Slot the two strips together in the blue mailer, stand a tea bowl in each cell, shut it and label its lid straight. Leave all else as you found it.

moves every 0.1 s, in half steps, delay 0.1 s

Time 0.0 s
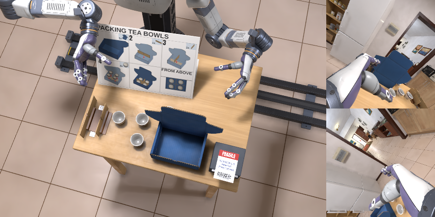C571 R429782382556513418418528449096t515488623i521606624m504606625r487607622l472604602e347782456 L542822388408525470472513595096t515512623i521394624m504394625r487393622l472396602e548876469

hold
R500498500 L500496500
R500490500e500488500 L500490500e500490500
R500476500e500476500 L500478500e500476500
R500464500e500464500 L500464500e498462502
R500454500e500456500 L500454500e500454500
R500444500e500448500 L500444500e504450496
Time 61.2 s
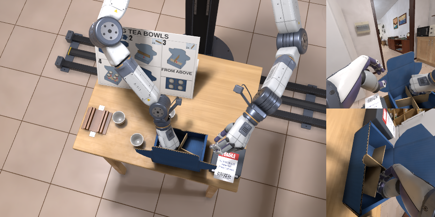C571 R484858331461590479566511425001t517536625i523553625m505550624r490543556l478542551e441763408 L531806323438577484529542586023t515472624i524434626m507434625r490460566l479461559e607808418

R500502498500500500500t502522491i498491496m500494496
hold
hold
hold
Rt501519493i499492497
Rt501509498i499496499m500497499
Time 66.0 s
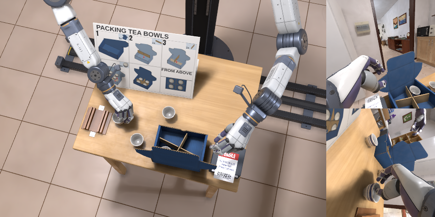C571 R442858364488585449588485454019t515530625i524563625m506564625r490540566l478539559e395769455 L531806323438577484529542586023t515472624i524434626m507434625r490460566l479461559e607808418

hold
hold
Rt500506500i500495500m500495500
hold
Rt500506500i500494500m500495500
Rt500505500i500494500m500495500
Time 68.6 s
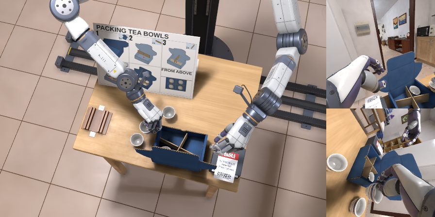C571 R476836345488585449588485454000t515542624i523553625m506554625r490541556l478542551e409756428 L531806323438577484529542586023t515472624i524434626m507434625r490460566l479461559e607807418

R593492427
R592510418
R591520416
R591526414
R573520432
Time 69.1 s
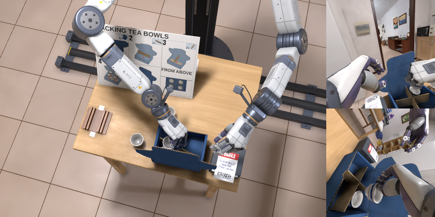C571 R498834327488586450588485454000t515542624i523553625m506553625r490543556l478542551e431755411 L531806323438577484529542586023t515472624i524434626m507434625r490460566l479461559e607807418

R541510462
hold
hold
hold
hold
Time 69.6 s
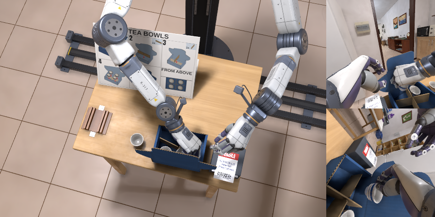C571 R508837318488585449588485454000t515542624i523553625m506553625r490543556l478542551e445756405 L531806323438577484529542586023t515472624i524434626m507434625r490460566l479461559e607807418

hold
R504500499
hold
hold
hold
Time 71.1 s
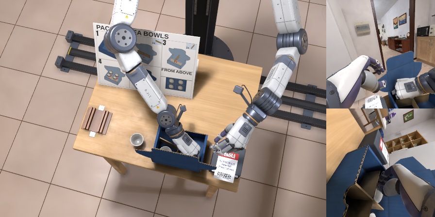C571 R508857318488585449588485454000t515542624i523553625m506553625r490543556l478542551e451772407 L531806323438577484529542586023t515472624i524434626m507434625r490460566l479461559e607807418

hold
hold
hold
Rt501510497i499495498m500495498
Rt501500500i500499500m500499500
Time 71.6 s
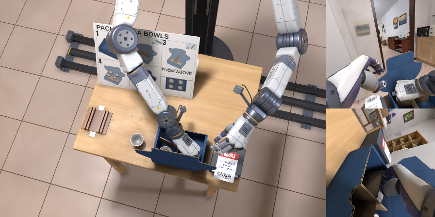C571 R508859318488585449588485454000t515542624i523552625m506554625r490543556l478542551e453774408 L531806323438577484529542586023t515472624i524434626m507434625r490460566l479461559e607807418

Rt500498500i500502500m500502500
Rt500496500i500504500m500504500
Rt500495500i500507500m500505500r500499502l500499501
Rt500494500i500507500m500505500r501497503l501498505
Rt500496500i500504500m500502500r500498506l500499504
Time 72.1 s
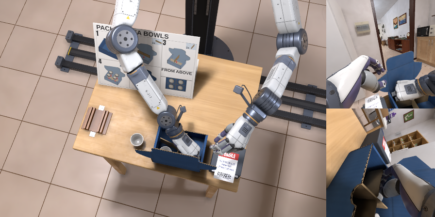C571 R508859318488585449588485454007t515537624i524558625m506559625r490542557l478541551e453775408 L531806323438577484529542586023t515472624i524434626m507434625r490460566l479461559e607807418

Ri500501500r500499504l501498504
R500488500l501499505
R500466500i500499500r500500502l501499506
R499438504r500500502l500500504
R498416510r500500502l500500503
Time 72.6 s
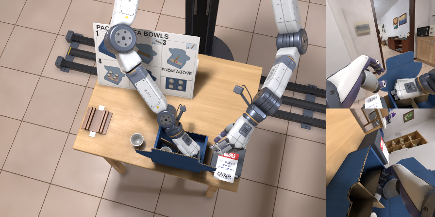C571 R508853318488585449588485454011t515534624i524560625m506560625r490540563l479539560e450770407 L531806322438577484529542586023t515472624i524434626m507434625r490460566l479461559e607807418

R481422522504502499500r500500502l500500501
R451444534511508498500r500500502l500500499e439432505
R420476543515514497500r500500502e428444519
R403494548517518496500
R392502549518520494500
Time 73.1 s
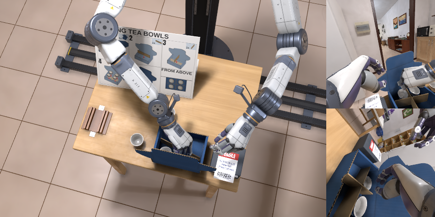C571 R498842325486588455585487448011t515534624i524560625m506560625r490540566l478539560e438759408 L531806323438576484529542586023t515472624i524434626m507434625r490460566l479461559e607808418

R390504551520520494500
R392504551520520494500
R392504551519520496500
R399504547520520494500
R408506543522522495500
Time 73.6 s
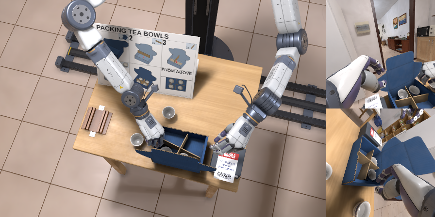C571 R472843338484594471574492434011t515534624i524560625m506560625r490540566l478539559e421750417 L531806323438577484529542586023t515472624i524434626m507434625r490460566l479461559e607808418

R427506535524526493500e495448505
R447508525528528494500e519448488
R464506514528530492500e529456482
R472506506530534493500e512488492
R475508509535538491500e488524508
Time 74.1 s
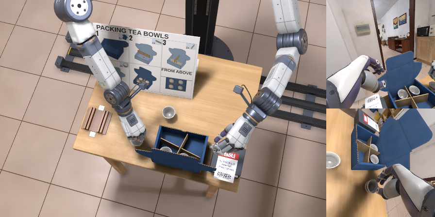C571 R457845345487599497556505417011t515534624i524560625m506560625r490540566l478539559e420739418 L532806323438577484529542586023t515472624i524434626m507434625r490460566l479461559e607808418

R482508508528528492500e483532511
hold
hold
hold
hold
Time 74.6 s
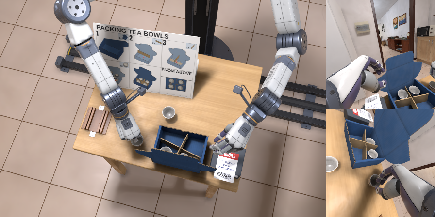C571 R454846347491599511545514412011t515534624i524560625m506560625r490540566l478539559e418743419 L531806323438577484529542586023t515472624i524434626m507434625r490460566l479461559e607808418

hold
hold
R498500502
hold
hold
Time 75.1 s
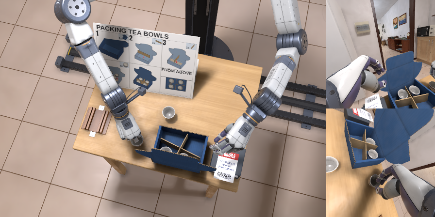C571 R455846347490599511545514412011t515534624i524560625m506560625r490540566l478539559e418743419 L531806323438577484529542586023t515472624i524434626m507434625r490460566l479461559e607808418

hold
R498520502t500496500i500504500m500504500e495520503
R498540502e495542503 Le500498502
R497556503e495558505
R498552502e497556505
R498546502e496548509
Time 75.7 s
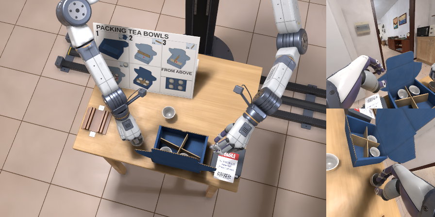C571 R454853347490599511545514412019t515530624i524564625m506564625r490540566l478539559e417752420 L531806323438577484529542586023t515472624i524434626m507434625r490460566l479461559e607808418

R500538500e498544508
R502524500e499530506
hold
hold
hold
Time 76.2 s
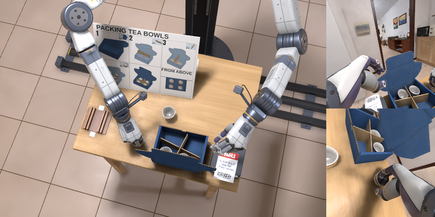C571 R454859347490599511545514412019t515530624i524564625m506564625r490540566l478539559e417758421 L531806323438577484529542586023t515472624i524434626m507434625r490460566l479461559e607808418

Rt500504500i500495500m500495500
hold
Rt500504500i500495500m500495500
Rt500504500i500494500m500495500
Ri500494500m500495500
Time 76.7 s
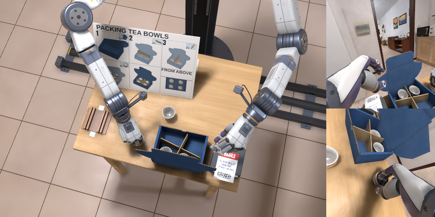C571 R454859347490599511545514412010t515534624i524559626m506559625r490540566l478539559e417758421 L531806323438577484529542586023t515472624i524434626m507434625r490460566l479461559e607808418

Rt500503501i500494500m500495500
Rt500499500i500498499m500494499
Rt501507497i499496498m500497498r500500499
Rt502516494i498493497m499495497r500500497l501501498
Rt502523491i498490496m499494496
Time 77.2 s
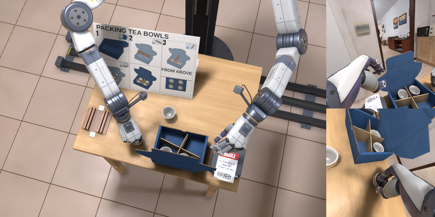C571 R454859347490599511545514412003t515536624i524554625m507553625r490540565l478539559e417758421 L531806323438577484529542586023t515472624i524434626m507434625r490460566l479461559e607808418

Rt502521492m499493496r500500497l501501497
Ri498490496m499492496r500500497
Rl500500498
Rr500500497l500500498
hold
Rt503520492r500501497l500501498
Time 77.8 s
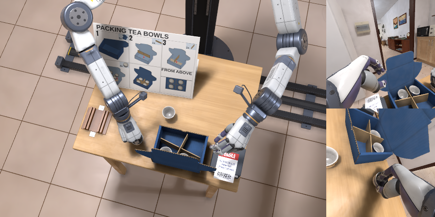C571 R454859347491599510545514412001t515537624i524553625m506553625r490540560l479540554e417758421 L531806323438577484529542586023t515472624i524434626m507434625r490460566l479461559e607808418

R502488500
R506464499r500501498l500501498e485490511
R524436495
R546418488r500501498l500501498
R569408485500502500500
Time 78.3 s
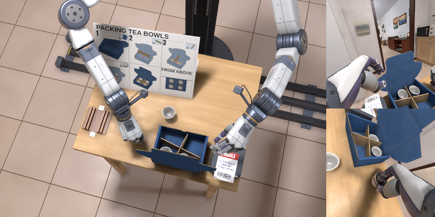C571 R457851347490599511545514412000t515538623i524554625m506554625r490541557l478541552e415756422 L531806323438577484529542586023t515472624i524434626m507434625r490460566l479461559e607808418

R577408485
R584420484e532452475
R590438483e544462467
R598466483e556480461
R607492481e569498456
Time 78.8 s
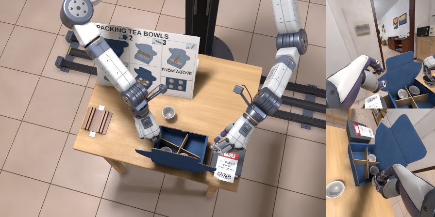C571 R476833343490599511544514411000t515538623i524554625m506554625r490542556l478542551e421745417 L531806323438577484529542586023t515472624i524434626m507434625r490460566l479461559e607808418

R615510481e580510455
R619518482500502500500e588518454
R621518480e593522460 Le500500500
R617518479e596522466
R595516487
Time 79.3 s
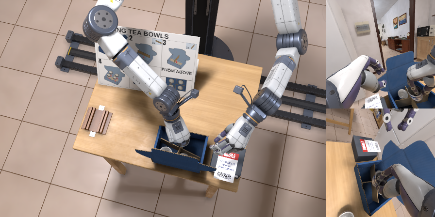C571 R503835339491599511544514411000t515538623i524554625m506554625r490542556l478542551e440747407 L531806322438577484529542586023t515472624i524434626m507434625r490460566l479461559e607808418

R553508492
hold
R498500500t504518493i497489495r499501500
hold
hold
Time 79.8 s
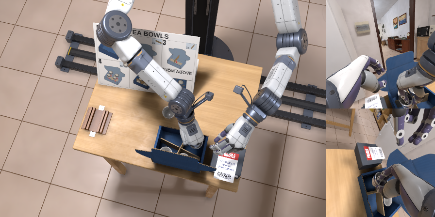C571 R513837337491599511544514411000t515538623i524554625m506554625r490543556l478542551e451750403 L531806323438577484529542586023t515472624i524434626m507434625r490460566l479461559e607807418

R500526498
R498554498
R498574500e509566504
R498572498498502500500
R498562498
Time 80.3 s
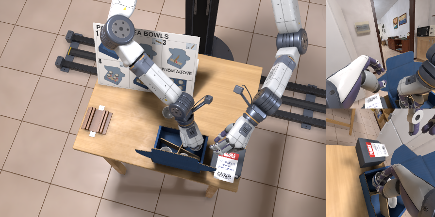C571 R513847337491599511544514411000t515538623i524554625m506554625r490543556l478542551e452756404 L531806323438577484529542586023t515472624i524434626m507434625r490460566l479461559e607807418

R500550498
R500542500500500500500
R502536500
R500522500
R498510500
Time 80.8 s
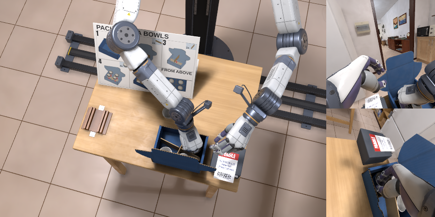C571 R513857337491599511543514411000t515538624i524553625m506553625r490543556l478542551e455766405 L531806323438577484529542586023t515472624i524434626m507434625r490460566l479461559e607808418

hold
hold
hold
R500500500500500500500
hold
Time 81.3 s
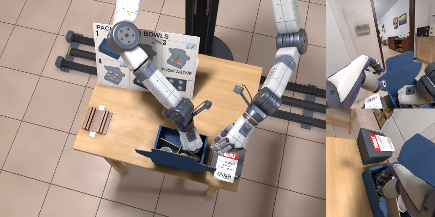C571 R513858337491599511543513411001t515537624i524553625m506553625r490543556l478542551e455767405 L531806323438577484529542586023t515472624i524434626m507434625r490460566l479461559e607808418

hold
hold
R500500500500500500500
hold
hold
hold
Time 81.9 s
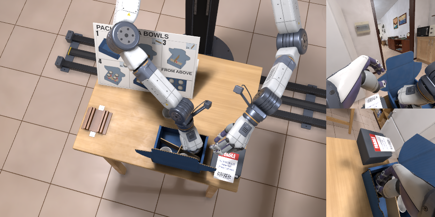C571 R513858337491599510543513411001t515537624i524553625m506553625r490543556l478542551e455767405 L531806323438577484529542586023t515472624i524434626m507434625r490460566l479461559e607808418

Rt503520492
Rt501510497i499495498m500496498
Rt500499500i500499500m500499500
Rt500498500i500502500m500502500
Rt500497500i500504500m500504500
Ri500503500
Ri500502500
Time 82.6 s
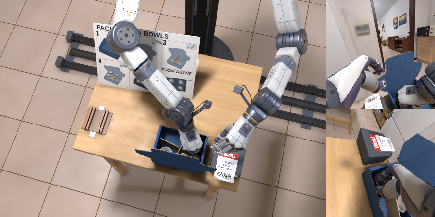C571 R513858337491599510543513411006t515535624i524555625m506555625r490543556l478542551e455767405 L531806323438577484529542586023t515472624i524434626m507434625r490460566l479461559e607808418

hold
hold
R500488500
R498468502
R497440505
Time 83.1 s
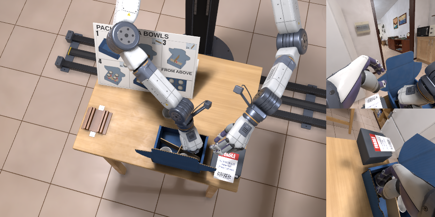C571 R513857337491599511543513411009t515534624i524557625m506557625r490543556l478542551e455766405 L531806323438577484529542586023t515472624i524434626m507434625r490460566l479461559e607808418

R496418516502498500500i500502500m500502500r500500501l500500501
R484422533500490502500r500498503l501498503e446438504
R460450557497478503500i500502500m500502500r500498506l501497504e425446516
R435482580495468505500r500499504l500499504e405460530
R420500589495462505500m500501500l500500502e399472541
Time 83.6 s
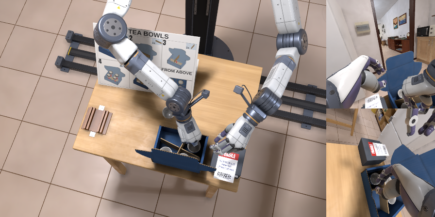C571 R510842343490599509548513413011t515534624i524559625m506559625r490541559l478540554e444755405 L532806323438576484529542586023t515472624i524434626m507434625r490460566l479461559e607808418

R420508592495460505500r500500502l500500502e401480549
R425510588493458505500e411482549 Le500498502
R434510581492454506500r500500502l501500502
R448514568492450506500r500500502
R460510557492444508500r500500502l501500502e453494536
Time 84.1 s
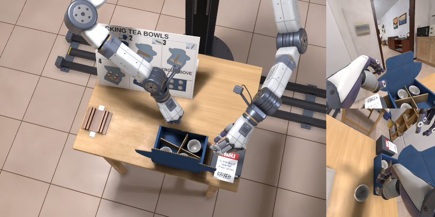C571 R492843363484599498573510433011t515534624i524560625m506560625r490541563l478540557e422749416 L531807323438577484529542586023t515472624i524434626m507434625r490460566l479461559e607807418

R468514550490442508500r500500502e459508534
R477510538492454506500e467512529
R487508522495474503500r500499501
hold
hold
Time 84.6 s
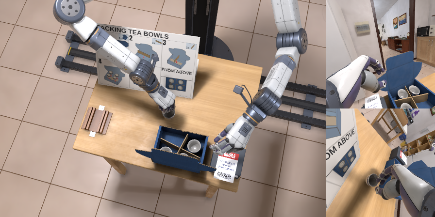C571 R484845373482597484593511464011t515534624i524560625m506560625r490541566l479539559e413750424 L531806323438577484529542586023t515472624i524434626m507434625r490460566l479461559e607807418

R500500498
R500502500t500496500i500504500m500504500
R498520502
R497540503
R498552502
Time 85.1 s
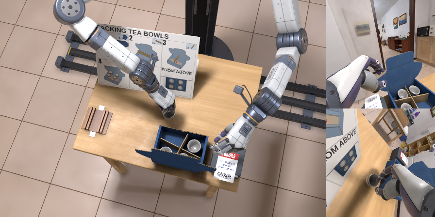C571 R484846373482597484593511465017t515531624i524562625m506563625r490540566l479539559e413750423 L531806323438577484529542586023t515472624i524434626m507434625r490460566l479461559e607807418

R500550502
R500544500
R500538502
R500524500500500500500
hold
